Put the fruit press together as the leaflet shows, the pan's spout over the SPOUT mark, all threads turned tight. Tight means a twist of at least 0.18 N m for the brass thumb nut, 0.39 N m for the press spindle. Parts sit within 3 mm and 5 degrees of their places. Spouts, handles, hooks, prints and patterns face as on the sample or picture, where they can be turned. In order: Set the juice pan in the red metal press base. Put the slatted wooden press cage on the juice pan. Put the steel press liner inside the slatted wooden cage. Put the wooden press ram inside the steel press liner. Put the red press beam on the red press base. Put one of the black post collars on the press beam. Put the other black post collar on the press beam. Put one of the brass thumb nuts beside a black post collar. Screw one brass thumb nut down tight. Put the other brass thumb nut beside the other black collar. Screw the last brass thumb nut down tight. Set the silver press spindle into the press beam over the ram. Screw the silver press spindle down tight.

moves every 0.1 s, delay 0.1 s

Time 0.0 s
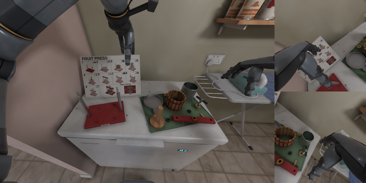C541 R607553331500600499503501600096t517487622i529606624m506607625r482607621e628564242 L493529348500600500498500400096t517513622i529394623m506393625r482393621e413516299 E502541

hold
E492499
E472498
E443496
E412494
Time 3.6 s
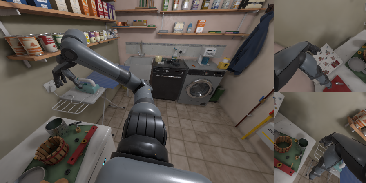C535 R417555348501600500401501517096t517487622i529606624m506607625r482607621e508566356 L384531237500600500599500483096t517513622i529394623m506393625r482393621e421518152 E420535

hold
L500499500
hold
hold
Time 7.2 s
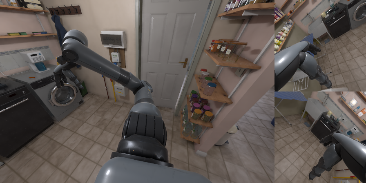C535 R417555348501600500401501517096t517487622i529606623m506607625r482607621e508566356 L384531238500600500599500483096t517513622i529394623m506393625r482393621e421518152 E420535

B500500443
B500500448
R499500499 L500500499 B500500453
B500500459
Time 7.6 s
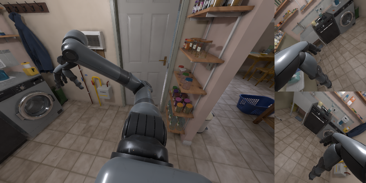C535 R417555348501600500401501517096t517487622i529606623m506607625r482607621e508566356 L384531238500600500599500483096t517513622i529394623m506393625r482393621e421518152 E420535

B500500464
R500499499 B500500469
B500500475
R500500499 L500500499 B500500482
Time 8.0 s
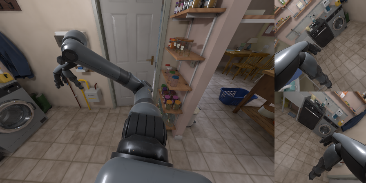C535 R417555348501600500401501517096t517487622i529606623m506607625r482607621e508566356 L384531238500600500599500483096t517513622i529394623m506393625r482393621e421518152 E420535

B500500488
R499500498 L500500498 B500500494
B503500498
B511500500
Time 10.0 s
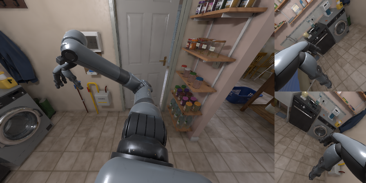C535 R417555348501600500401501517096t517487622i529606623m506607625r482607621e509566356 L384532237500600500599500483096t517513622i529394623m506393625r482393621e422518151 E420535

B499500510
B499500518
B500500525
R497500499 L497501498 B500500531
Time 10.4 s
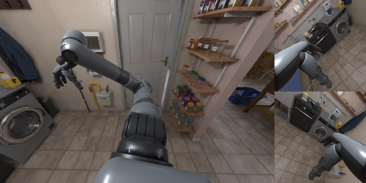C535 R417555348500600500401500517096t517487622i529606623m506607625r482607621e507566356 L384531237500600500599500483096t517513622i529394623m506393625r482393621e420518151 E420535

R498500499 B500500536
B500500541
R501499499 B500500546
B500500552
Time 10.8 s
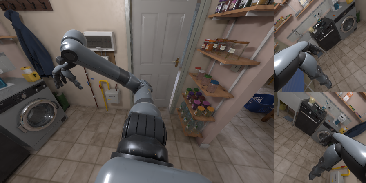C535 R417555348501600500401501517096t517487622i529606623m506607625r482607621e508566356 L384531237500600500599500483096t517513622i529394623m506393625r482393621e421518151 E420535

L499500499 B500500557
B500500561
B500500565
B500500570
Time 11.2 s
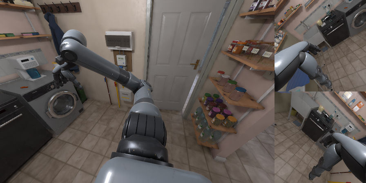C535 R417555348501600500401501517096t517487622i529606623m506607625r482607621e508566356 L384531237500600500599500483096t517513622i529394623m506393625r482393621e421518151 E420535

L501500499 B500500573
R500500499 B500500576
B500500579
B500500581
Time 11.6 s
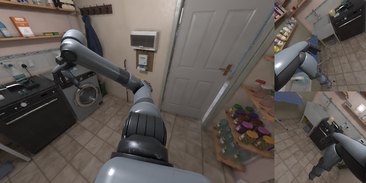C535 R417555348501600500401501517096t517487622i529606623m506607625r482607621e508566356 L384531237500600500599500483096t517513622i529394623m506393625r482393621e421519151 E420535

R500499499 B500500582
B500500584
B500500585
B500500585
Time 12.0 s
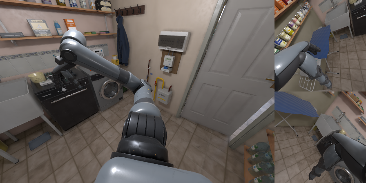C535 R416555348501600500401501517096t517487622i529606623m506607625r482607621e508565356 L384531237500600500599500483096t517513622i529394623m506393625r482393621e421519151 E420535

B500500584
B500500583
B500500582
B500500580
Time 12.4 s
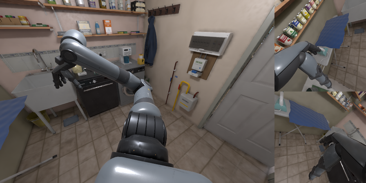C535 R416555348501600500401501517096t517487622i529606623m506607625r482607621e508565356 L384531237500600500599500483096t517513622i529394623m506393625r482393621e421519151 E420535

B500500578
B500500575
B500500572
B500500569
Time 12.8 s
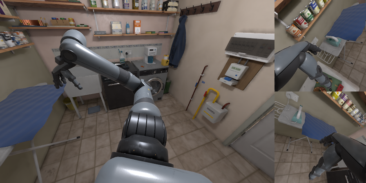C535 R416555348501600500401501517096t517487622i529606623m506607625r482607621e508565356 L384531237500600500599500483096t517513622i529394623m506393625r482393621e421519151 E420535

B500500564
R501500500 B500500559
B500500554
R501500501 B500500550
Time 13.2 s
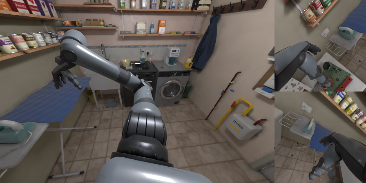C535 R416555348501600500401501517096t517487622i529606623m506607625r482607621e508565356 L384531237500600500599500483096t517513622i529394623m506393625r482393621e421519151 E420535

B500500545
B500500539
R501500500 B500500532
L501500501 B500500526
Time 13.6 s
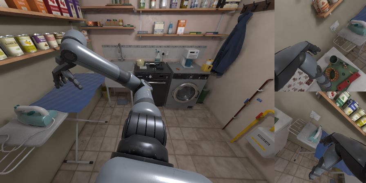C535 R417555348501600500401501517096t517487622i529606623m506607625r482607621e508566356 L384531237500600500599500483096t517513622i529394623m506393625r482393621e421519151 E420535

R501500501 B500500520
B500500515
R501500501 L500499502 B500500508
hold
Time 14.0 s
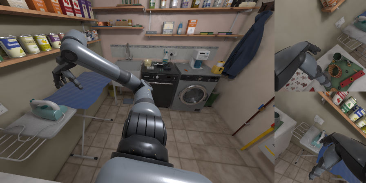C535 R417555348501600500401501517096t517487622i529606623m506607625r482607621e508566356 L384531237500600500599500483096t517513622i529394623m506393625r482393621e421519151 E420535

hold
B500500500
E508500
E526502
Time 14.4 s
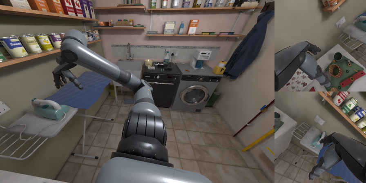C535 R417555348501600500401501517096t517487622i529606623m506607625r482607621e508566356 L384531237500600500599500483096t517513622i529394623m506393625r482393621e421518151 E420535

E552503
E579505
E605507
E627509
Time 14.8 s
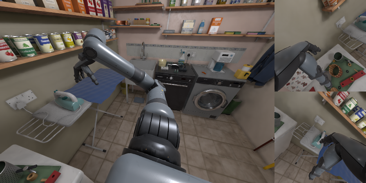C536 R440555362501600500406501535096t517487622i529606623m506607625r482607621e532566353 L388531259500600500594500465096t517513622i529394623m506393625r482393621e408518168 E431536

E646510
E659511
E668512
E671512
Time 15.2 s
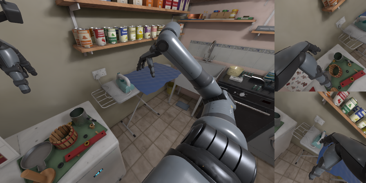C538 R527554374500600500443501582096t517487622i529606623m506607625r482607621e597565314 L425530319500600500558500418096t517513622i529394623m506393625r482393621e390517232 E465538

E668512
E660511
E646510
E628509
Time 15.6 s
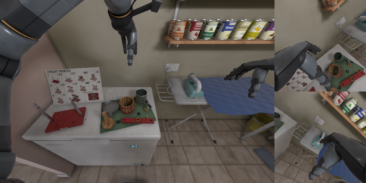C541 R617553319500600499513501599096t517487622i529606623m506607625r482607621e629564229 L505529348500600500487500401096t517513622i529394623m506393625r482393621e421516308 E508541

E605507
E579505
E550503
hold
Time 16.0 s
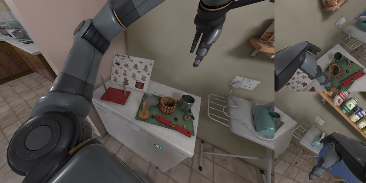C543 R646552253500600500559501580096t517487622i529606623m506607625r482607621e612563168 L561528332500600500441500419096t517513622i529394623m506393625r482393621e468516338 E537543

hold
hold
hold
hold
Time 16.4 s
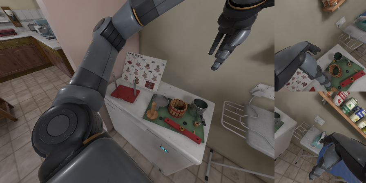C543 R647552240500600500566501575096t517487622i529606623m506607625r482607621e606563158 L570528326500600500434500425096t517513622i529394623m506393625r482393621e478515340 E542543

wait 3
L502501498498500499500
L505503494494499496500
L507505489490499494500e497503502
L510505485486499492500e496503502
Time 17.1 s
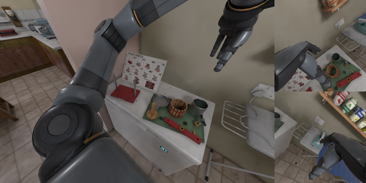C543 R647552240500600500566501575096t517487622i529606623m506607625r482607621e606563158 L572529324504600494434498425096t517513622i529394623m506393625r482393621e478516341 E542543

L512504481482497490500e496506503
L514504478477495489500e496508503
L515501475471494488500e495510504
L516496472466492488500e494512505
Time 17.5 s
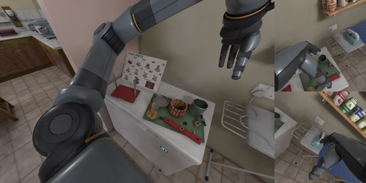C543 R647552240500600500566501575096t517487622i529606623m506607625r482607621e606563158 L578531314520592465437485424096t517513622i529394623m506393625r482393621e477518342 E542543

L517490472460489488500e493512505
L517483475455486489500e492513505
L516476481449484491500e490514505
L516469490444481493500e489515505
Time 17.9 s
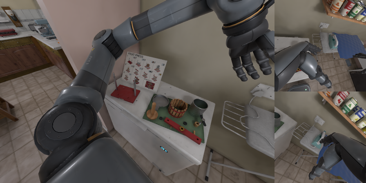C543 R647552240500600500566501575096t517487622i529606623m506607625r482607621e606563158 L587524301544550425445449434096t517513622i529394623m506393625r482393621e474524344 E542543

L516464503439479496500e490514504
L516463518434478498500e489516504
L516466536430476501500e488518504
L514473553427476503500e488517503
